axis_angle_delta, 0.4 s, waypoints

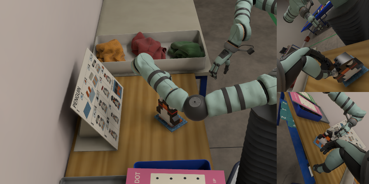R 344 23 185, 0 0 -100, 54 84 0, 45, tips 12 10 104, 20 68 105, 5 68 105. L 523 219 179, 0 -1 -100, 36 93 -1, 26, tips 13 -17 104, 21 -55 105, 7 -55 105. Base. Camera 23 1171 1083, 42 -63 -65, -86 -51 -7

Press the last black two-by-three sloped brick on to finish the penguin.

right position: 0.0 0.0 0.1; gripper: 4.5; thumb: 0.0 0.0 0.0; index: 0.0 0.0 0.0; middle: 0.0 0.0 0.0
left position: -0.1 0.2 -0.4; rotation: 0.05 0.02 -1.00 4.9; gripper: 1.1; thumb: 0.2 -2.6 -0.8; index: -0.2 1.1 -0.4; middle: -0.2 1.3 -0.5
base: 0.0 0.0 0.0
